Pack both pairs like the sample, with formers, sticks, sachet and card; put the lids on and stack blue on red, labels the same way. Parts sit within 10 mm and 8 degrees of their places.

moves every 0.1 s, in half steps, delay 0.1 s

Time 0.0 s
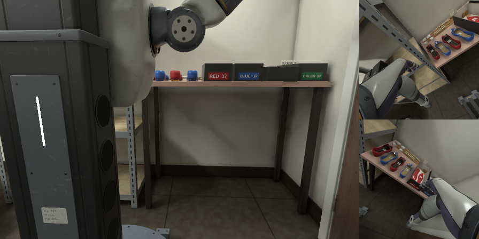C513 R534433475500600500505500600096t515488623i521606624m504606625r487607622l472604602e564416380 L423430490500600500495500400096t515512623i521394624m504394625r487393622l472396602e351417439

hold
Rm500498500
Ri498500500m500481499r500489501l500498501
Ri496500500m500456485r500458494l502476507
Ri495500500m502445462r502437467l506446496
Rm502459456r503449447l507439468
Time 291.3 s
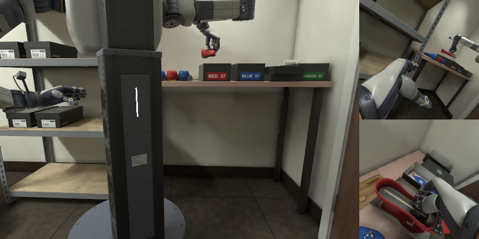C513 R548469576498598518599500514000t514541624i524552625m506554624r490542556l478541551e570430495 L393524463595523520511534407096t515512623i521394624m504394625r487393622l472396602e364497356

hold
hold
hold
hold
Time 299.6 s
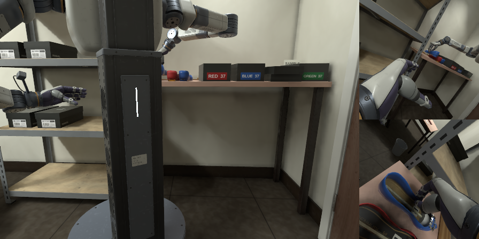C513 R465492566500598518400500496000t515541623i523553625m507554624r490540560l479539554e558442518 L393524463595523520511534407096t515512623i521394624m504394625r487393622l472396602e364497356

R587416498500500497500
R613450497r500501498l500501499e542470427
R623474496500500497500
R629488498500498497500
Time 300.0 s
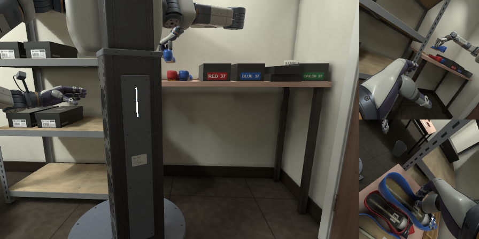C513 R481475566501598518400501496000t515541623i523553625m507554624r491540558l479540553e565436508 L393524463595523520511534407096t515512623i521394624m504394625r487393622l472396602e364497356

R630490499499498494500r499501499l500501499
R629492498
R627490497501500496500
R630492497501498496500r500502499l500501499
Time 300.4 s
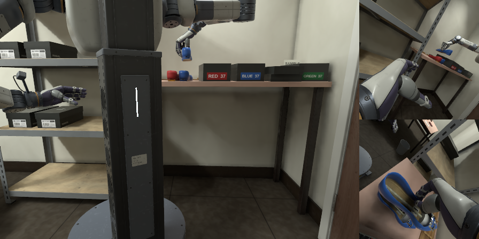C513 R507473565502598518400503495000t515541623i523553625m507554624r490541557l478541551e570431492 L393524463595523520511534407096t515512623i521394624m504394625r487393622l472396602e364497356

R630490497499498494500
R629492498499498494500
R629492498
R627492497501500496500
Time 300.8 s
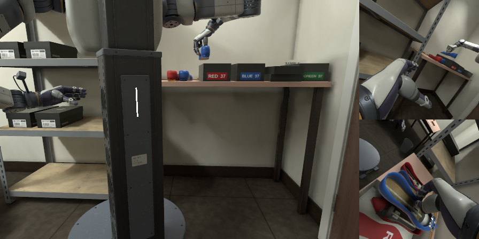C513 R533471565504598518400505494000t515541623i523553625m507554624r490543556l478542551e572429483 L393524463595523520511534407096t515512623i521394624m504394625r487393622l472396602e364497356

R630490497499500494500
R629490498500500493500
R626492499
R629492498501498496500
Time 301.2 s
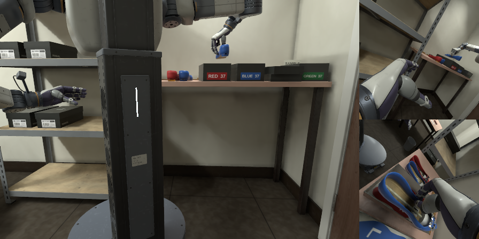C513 R559469564507598518400508494000t515541623i523553625m507554624r490543556l478542551e572429482 L393524463595523520511534407096t515512623i521394624m504394625r487393622l472396602e364497356

R629492498499498494500
R625494500500498493500
R613502499
R579522500
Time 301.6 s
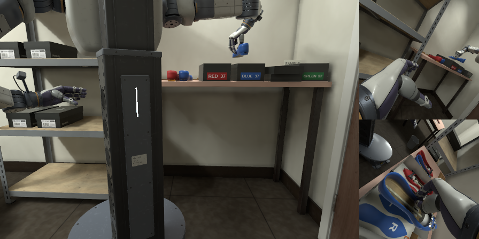C513 R585468564508598519401510493000t515541623i523553625m507554624r490543556l478542550e571430489 L393524463595523520511534407096t515512623i521394624m504394625r487393622l472396602e364497356

R542536500498500496500
R516530502
hold
hold
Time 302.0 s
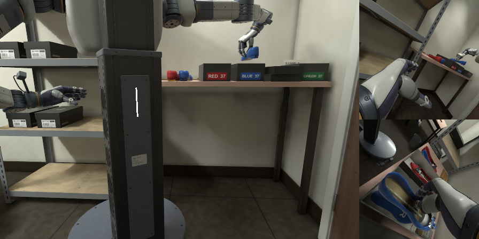C513 R597473564510598518401511493000t515541623i523553625m507554624r490543556l478542550e569432497 L393524463595523520511534407096t515512623i521394624m504394625r487393622l472396602e364497356

hold
hold
R497520505501496498500
R495542507503494500500
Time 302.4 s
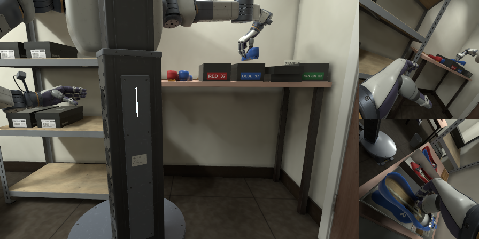C513 R597473564510598518401512493000t515541623i523553625m507554624r490543556l478542550e569432497 L393524463595523520511534407096t515512623i521394624m504394625r487393622l472396602e364497356

R498554506
R504554501
R510554500
R510552500
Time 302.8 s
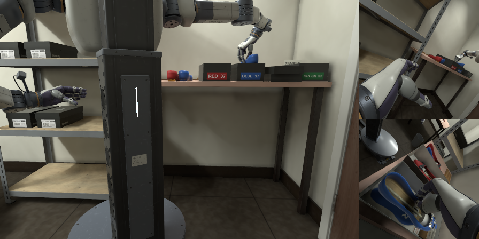C513 R596483565510598520401512490000t515541623i523553625m507554624r490543556l478542550e569434497 L393524463595523520511534407096t515512623i521394624m504394625r487393622l472396602e364497356

R507552500
R504552501
R503550500
R501546498
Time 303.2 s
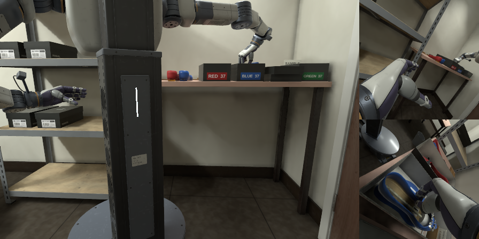C513 R598494565510598520401512490000t515541623i523553625m507554624r490543556l478542550e568436499 L393524463595523520511534407096t515512623i521394624m504394625r487393622l472396602e364497356

R501536498
R500528500
R500514500
hold
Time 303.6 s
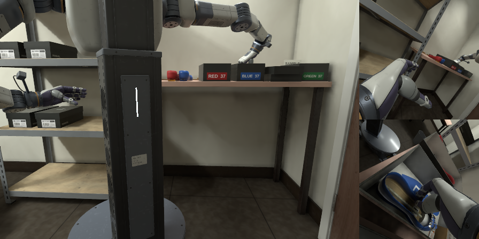C513 R598502565510598520401512490000t515541623i523553625m507554624r490543556l478542550e568438501 L393524463595523520511534407096t515512623i521394624m504394625r487393622l472396602e364497356

hold
R503500500t505531484i497484492m498485492
R504498501t501511496i499494498m499495498
R504490501t500499500i498501500m500501500
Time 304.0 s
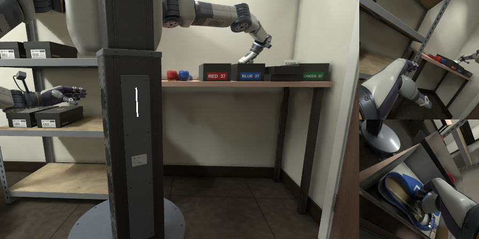C513 R598502565510598520401512490000t516541623i525553625m507554624r490543556l478542550e568438501 L393524463595523520511534407096t515512623i521394624m504394625r487393622l472396602e364497356

R503478500t499498500i496504501m500503500
R501448498t500497499i499505500m501505500
R496418499t500495500i500507500m500507501r500498504l500498504
R473400500499500502500m500504501r500499504l500499503
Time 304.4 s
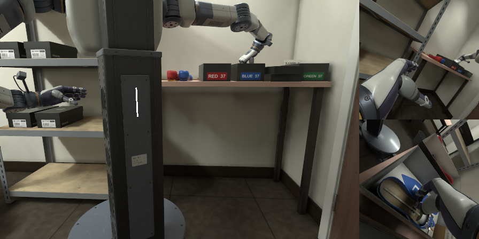C513 R599498565510598520401512490004t515538624i524556625m507557624r490543556l478542550e568437501 L393524463595523520511534407096t515512623i521394624m504394625r487393622l472396602e364497356

R444404502496500502500r500498507l501498506
R409428504496502502500i500501500l501499502
R384454504493504503500t500499500r500500504l500500502
R371470502495504504500r500500502l500500502
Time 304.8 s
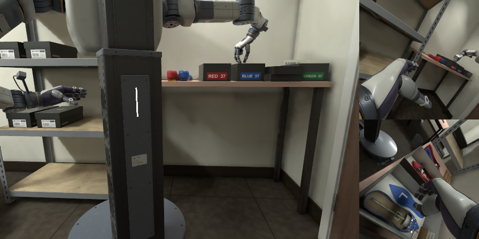C513 R589480565509598518401511490013t515533624i524561625m507561625r490540562l479540556e570433493 L393524463595523520511534407096t515512623i521394624m504394625r487393622l472396602e364497356

R367472504494504505500r500500502
R366476506494504505500r500500502
R368480507494504505500r500500502l500500502
R364490504494504505500
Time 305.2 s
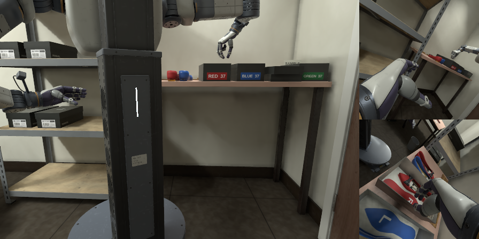C513 R563474566508599514401509493014t515532624i524561625m507561625r490541565l478540558e572431486 L393524463595523520511534407096t515512623i521394624m504394625r487393622l472396602e364497356

R367502504494504505500
R367518504493504507500l501500501
R371528506494504505500
R369536505494504505500
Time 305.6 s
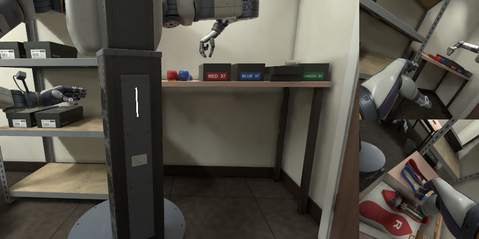C513 R536473566506599509400507495014t515532624i524561625m507561625r490541566l478540559e571431488 L393524463595523520511534407096t515512623i521394624m504394625r487393622l472396602e364497356

R372538505495504507500
R373540503495504507500
R374540504494504505500
R377542504495504504500
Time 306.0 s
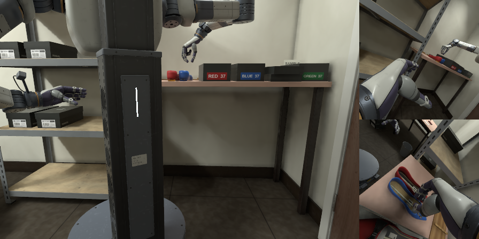C513 R510481567503600505400503498014t515532624i524561625m507561625r490541566l479539560e569433496 L393524463595523520511534407096t515512623i521394624m504394625r487393622l472396602e364497356

R384546504495504504500
R410538502497504505500
R437528502
R467514501
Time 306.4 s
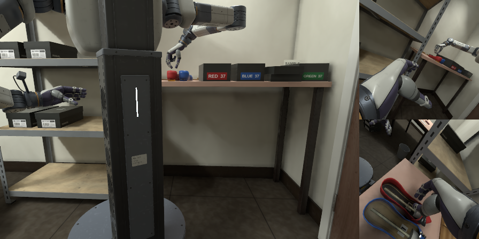C513 R487489567501600500400501501014t515532624i524561625m507561625r490541566l479539560e564437509 L393524463595523520511534407096t515512623i521394624m504394625r487393622l472396602e364497356

hold
hold
hold
hold
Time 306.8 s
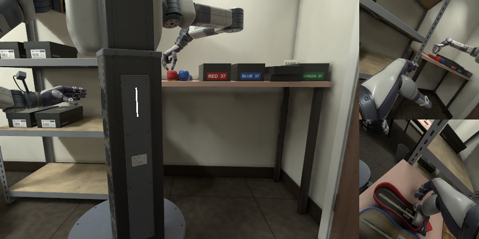C513 R483491567500600500400500501014t515532624i524561625m507561625r490541566l479539560e563438511 L393524463595523520511534407096t515512623i521394624m504394625r487393622l472396602e364497356

R502518501
R502536501
R500548500
R500544500
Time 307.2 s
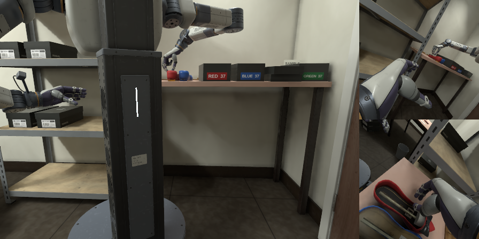C513 R483496567500600500400500501014t515532624i524561625m507561625r490541566l479539560e563438511 L393524463595523520511534407096t515512623i521394624m504394625r487393622l472396602e364497356

R501534498
R501526498
R500514500500498500500
hold
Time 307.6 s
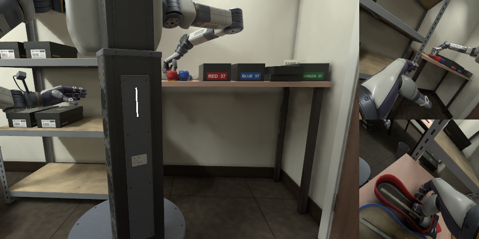C513 R483502567500600500400500501014t515532624i524561625m507561625r490541566l479539560e562439512 L393524463595523520511534407096t515512623i521394624m504394625r487393622l472396602e364497356

hold
hold
Rt500504500i500496500m499495500
hold
Rt500504500i500495500m500495500
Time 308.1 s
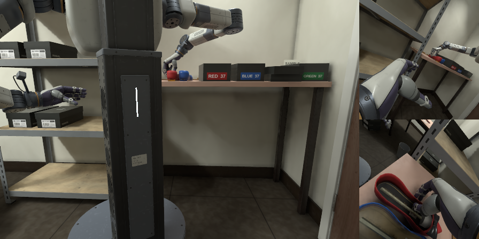C513 R483502567500600500400500500010t515534624i524560625m506559625r490541566l479539560e562439512 L393524463595523520511534407096t515512623i521394624m504394625r487393622l472396602e364497356

Rt500504500i500495500m500495500
Rt500504500i500495500m500495500
Ri500495500m500499500
Rt500508497i499497498m500495497r500500499l500500499
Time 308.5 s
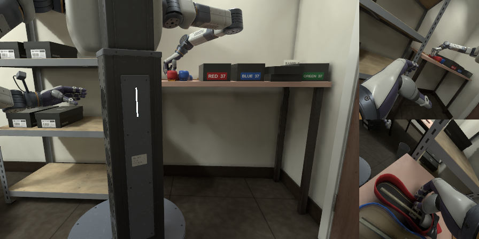C513 R483502567500600500400500500002t515537625i524554626m506554626r490541566l479539560e562439512 L393524463595523520511534407096t515512623i521394624m504394625r487393622l472396602e364497356

Rt503525489i497490495m499488493r500500497l500500498
Rt505538478i495482490m498481488l500500497
R500500500t506540475i495480490m498479487r500500497
R500482500m498479487r500500497l501500498
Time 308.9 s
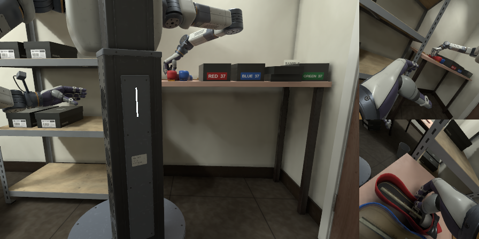C513 R483503567500600500400500500000t515540623i524553625m507553625r490540564l479540557e562439512 L393524463595523520511534407096t515512623i521394624m504394625r487393622l472396602e364497356

R500450500t506539476r500500497l501501498
R504412501r500500497l501501498
R516384499i494480489r500500497l500500498
R541378497499498502500l500500498
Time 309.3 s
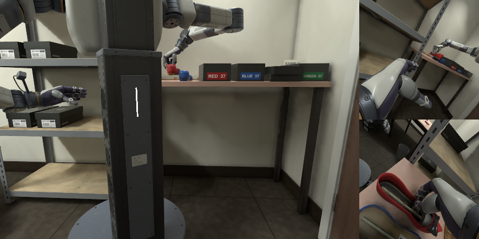C513 R484491568500600500400500500000t515540623i524553625m506553625r490540560l479540555e563438511 L393524463595523520511534407096t515512623i521394624m504394625r487393622l472396602e364497356

R575396494499496502500r500501497l500500498
R605422494499494504500
R622448494499494504500l500501498e524488446
R632462493499494504500
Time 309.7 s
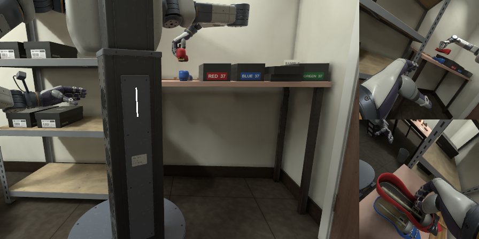C513 R500472566498600500400498497000t515540623i524553625m506553625r490541558l479540553e566434504 L393524463595523520511534407096t515512623i521394624m504394625r487393622l472396602e364497356

R633472492499492504500r499501499
R633474492499492504500
R635472493499492504500
R629486494498492503500
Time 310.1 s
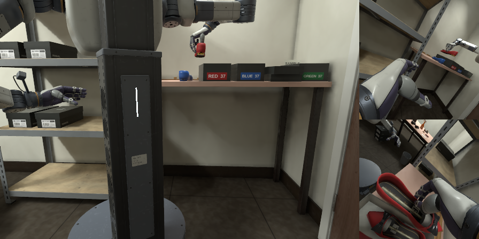C513 R527465565493600500401493492000t515540623i524553625m506553625r490542557l478541551e570433494 L393524463595523520511534407096t515512623i521394624m504394625r487393622l472396602e364497356

R621512495499494502500
R591536496499496502500
R556550498
R524546500498498499500
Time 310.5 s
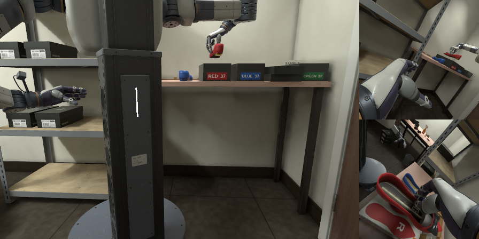C513 R548468564490600499401490489000t515540623i524553625m506553625r490542557l478541551e571432491 L393524463595523520511534407096t515512623i521394624m504394625r487393622l472396602e364497356

R507526500500498497500
hold
hold
hold
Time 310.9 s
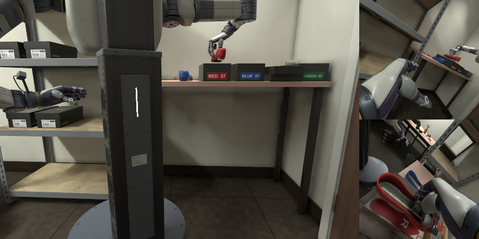C513 R550473564491600499401491488000t515540623i524553625m506553625r490542557l478541551e571432491 L393524463595523520511534407096t515512623i521394624m504394625r487393622l472396602e364497356

R498520503498498499500
R498540506498496499500
R501552506498496499500
R509552501
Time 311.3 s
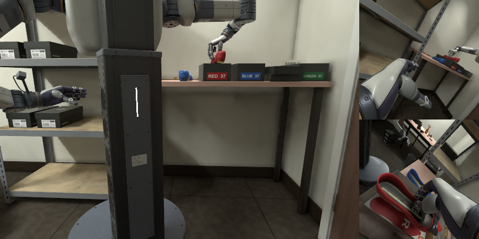C513 R550478564492600498401491486000t515540623i524553625m506553625r490542557l478541551e570433493 L393524463595523520511534407096t515512623i521394624m504394625r487393622l472396602e364497356

R510550500
R510548500
R506550499
R503550500
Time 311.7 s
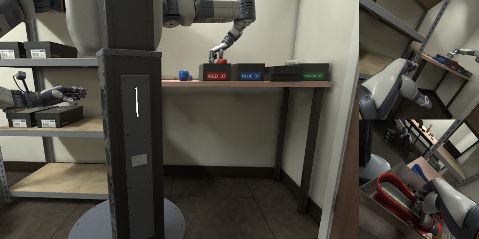C513 R552489565492600498401491486000t515540623i524553625m506553625r490542557l478541551e570433494 L393524463595523520511534407096t515512623i521394624m504394625r487393622l472396602e364497356

R501548498
R500542500
R500534500
R500526500
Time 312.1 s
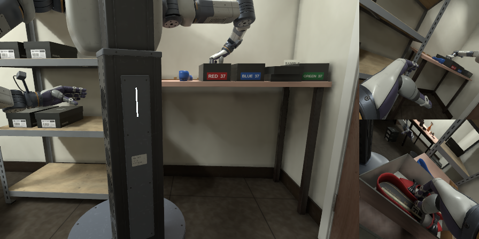C513 R552499564492600498401491486000t515540623i524553625m506553625r490542557l478541551e570434495 L393524463595523520511534407096t515512623i521394624m504394625r487393622l472396602e364497356

R500514500
R500504500
R500502500
hold
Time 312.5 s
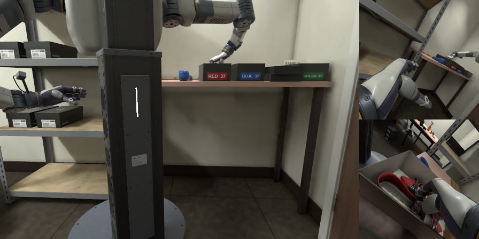C513 R552501564491600498401491486000t516540623i524552625m506553625r490542557l478541551e569434496 L393524463595523520511534407096t515512623i521394624m504394625r487393622l472396602e364497356

hold
R503500500t502522490i497489495m499490494
R504498501t500499500i500499500m500499500
R504488501t500498500i500502500m500502500
R503472500t500497500i500504500m501504500
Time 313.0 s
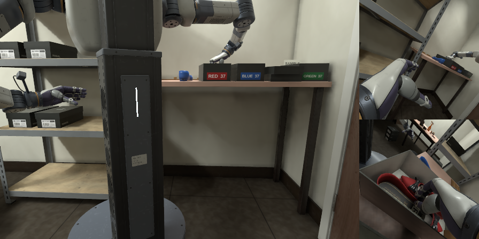C513 R552501564492600498401491486000t515539624i525553625m505553625r490542557l478541551e569434496 L393524463595523520511534407096t515512623i521394624m504394625r487393622l472396602e364497356

R500440500t500496500i500507500m500507500r500500502l500499502
R494412501t500495500i500508500m500507500r500500504l500499504
R468402504501504498500i499505500m500504500r500499503l500499503
R434410507500508497500r500499506l501499505
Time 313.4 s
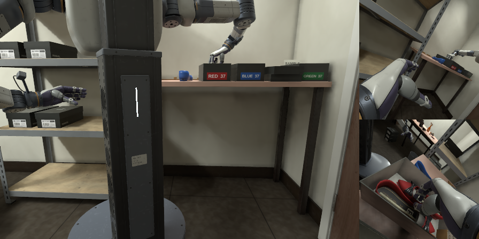C513 R552490565492600498401492486011t515534624i525560625m506560625r490542559l478540553e570433494 L393524463595523520511534407096t515512623i521394624m504394625r487393622l472396602e364497356

R397440510501512496500r500499505
R375474514501514496500t500500501r500499505l501499504
R369512515501514496500i500500501r500500502l500500502
R371540516501514496500r500500501
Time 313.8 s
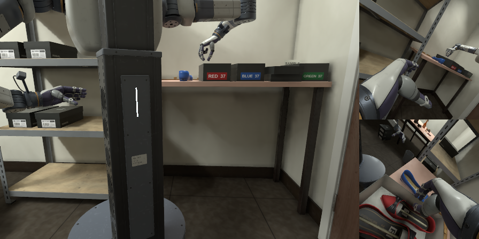C513 R534477566495600499400495493014t515532624i524562625m506561625r490540565l479539558e570432493 L393524463595523520511534407096t515512623i521394624m504394625r487393622l472396602e364497356

R379558515501514496500
R388564513501512496500i500499500
R410552510501510496500
R434536507501508498500
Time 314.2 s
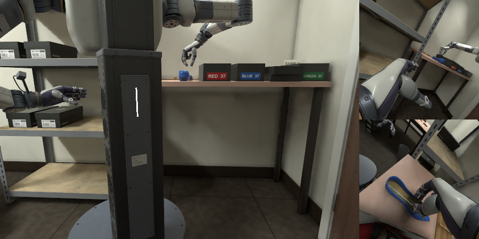C513 R510487569499600500400499502014t515532625i524562626m506561625r490540566l478539559e568433499 L393524463595523520511534407096t515512623i521394624m504394625r487393622l472396602e364497356

R466518503
R487508501
hold
hold
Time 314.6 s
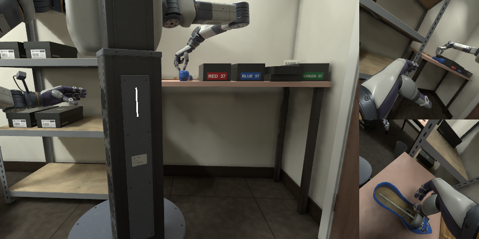C513 R501492570500600500400500506014t515532625i524561626m506561625r490540566l478539559e567435503 L393524463595523520511534407096t515512623i521394624m504394625r487393622l472396602e364497356

hold
R503518500
R503536500501498498500
R503544500
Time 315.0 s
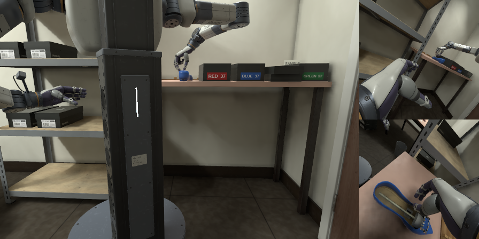C513 R501494570500600500400500506014t515532625i524561626m506561625r490540566l478539559e567435503 L393524463595523520511534407096t515512623i521394624m504394625r487393622l472396602e364497356

R500542500
R500534500
R500526500
R500514500
